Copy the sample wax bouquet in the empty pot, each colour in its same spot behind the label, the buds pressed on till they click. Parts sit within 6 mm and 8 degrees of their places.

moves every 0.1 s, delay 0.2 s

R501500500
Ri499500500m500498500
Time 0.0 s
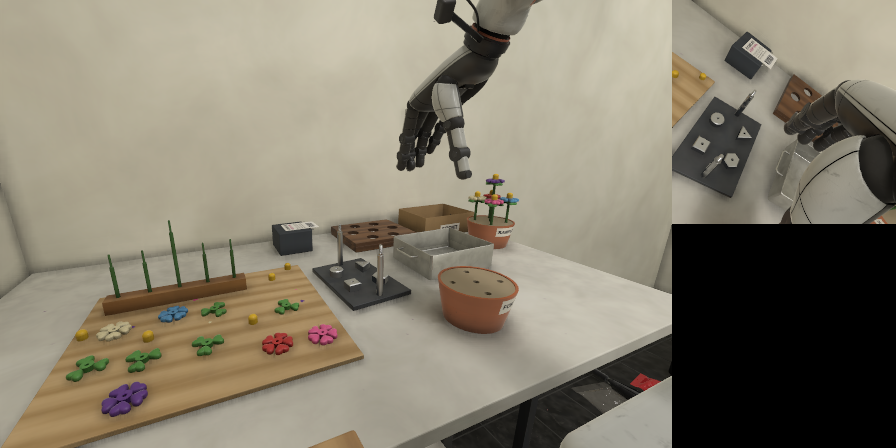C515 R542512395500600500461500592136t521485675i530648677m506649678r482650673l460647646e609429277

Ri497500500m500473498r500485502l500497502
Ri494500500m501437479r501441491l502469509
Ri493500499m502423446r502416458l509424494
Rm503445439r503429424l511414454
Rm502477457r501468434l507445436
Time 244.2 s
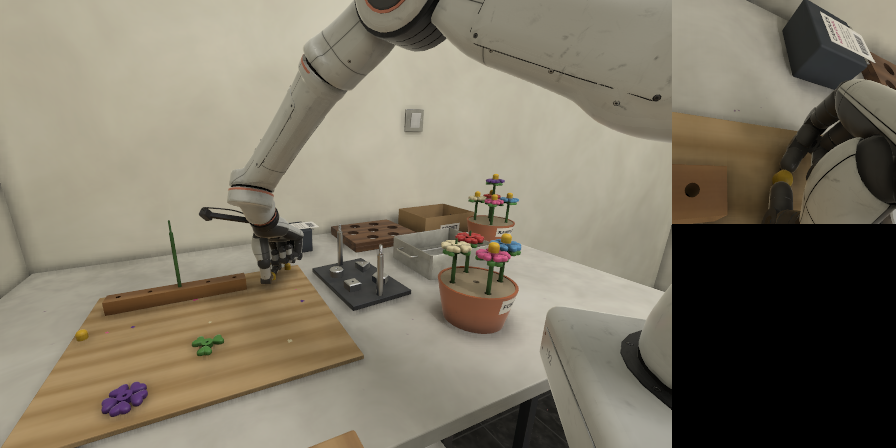C515 R456587433500600500513500599002t525549654i525584657m509562592r486558583l470558575e521461347

hold
R501496499
R501489499
R505480498500501500500
R513472496500503500500
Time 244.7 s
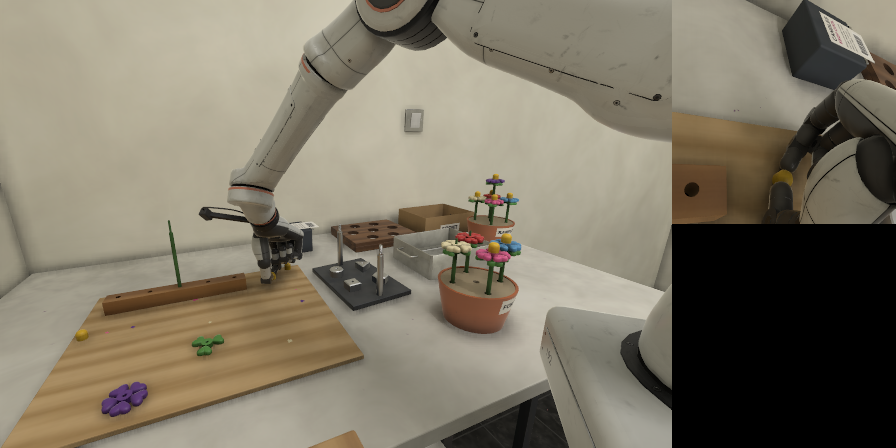C515 R456586433500600500513500599003t525549654i526583657m509563592r486560582l469559574e521460347

R524466493500506500500
R534465489500509500500
R541465487499511500500
R543466486499511499500
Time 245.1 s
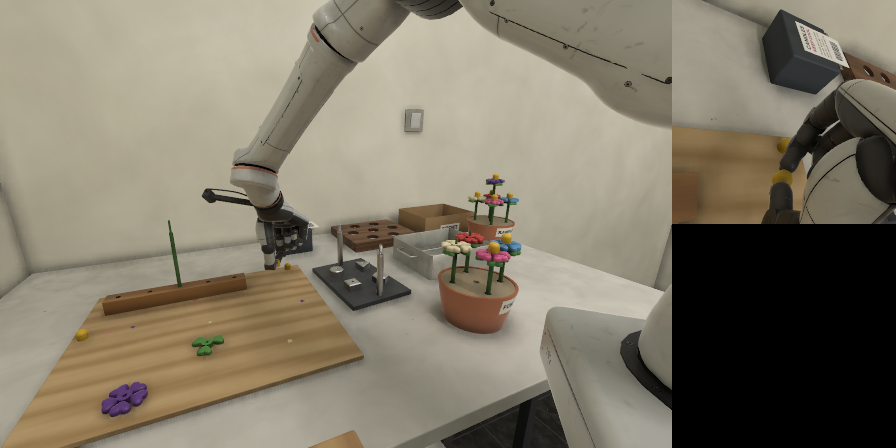C515 R462575431500600501518499598003t525549654i526583657m509563592r486560582l469559574e526451343

R543466486499511499500
R543466486499511499500
R545467486499511499500
R546470485499511498500
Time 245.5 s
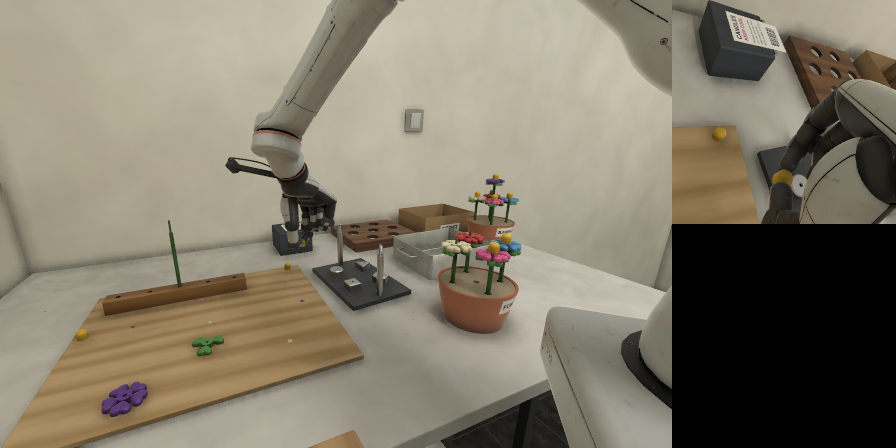C515 R480560426499600501533500594003t525549654i526583657m509563592r486560582l469559574e537437337

R547474485499512498500
R548478485499512499500
R550481484499512499500
R552484483499512499500
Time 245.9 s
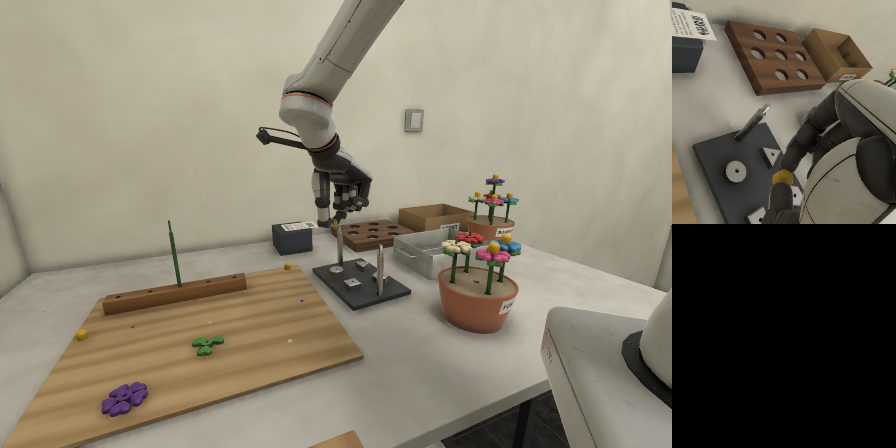C515 R500547421499600501549499587003t525549654i526583657m509563592r486560582l469559574e550426328

R553488483499512499500
R553492483499511499500
R553495483499511498500
R554498483499512498500
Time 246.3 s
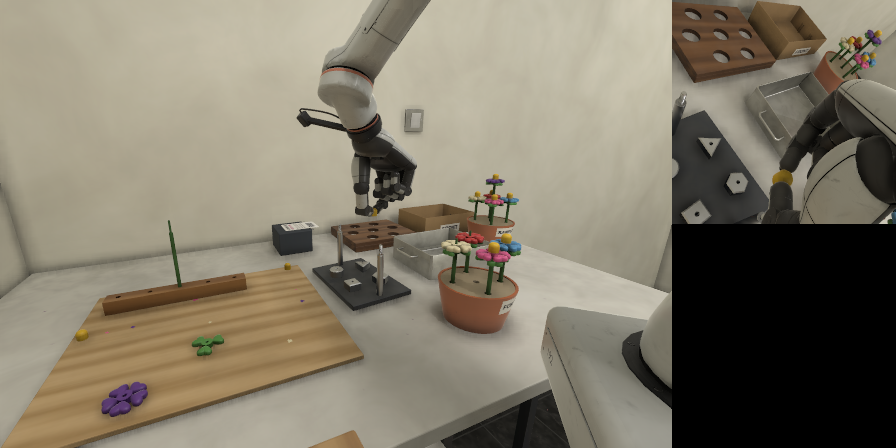C515 R522540414498600501563500577003t525549654i526583657m509563592r486560582l469559574e562419319

R553500484499512499500
R553500483499511499500
R552500483499510498500
R548500485500510498500
